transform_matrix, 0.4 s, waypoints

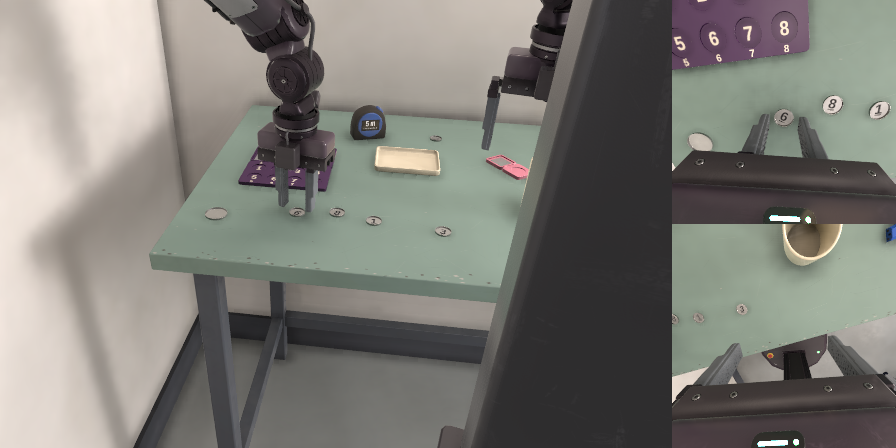R 374 41 176, 0 0 -100, 0 -100 0, 110. L 362 379 25, -1 0 -100, 0 -100 0, 36. Base. Camera -336 87 469, 80 26 -54, 32 -95 3
right matrix: 1.000 0.000 -0.002 0.374 0.000 -1.000 -0.002 0.041 -0.002 0.002 -1.000 0.176; gripper: 0.110
left matrix: 1.000 0.001 -0.007 0.362 0.001 -1.000 -0.004 0.379 -0.007 0.004 -1.000 0.025; gripper: 0.036
base: 0.000 0.000 0.000

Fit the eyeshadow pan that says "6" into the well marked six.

right matrix: 1.000 0.000 -0.001 0.374 0.000 -1.000 -0.003 0.041 -0.001 0.003 -1.000 0.176
left matrix: 1.000 0.001 -0.006 0.362 0.001 -1.000 -0.003 0.378 -0.006 0.003 -1.000 0.015
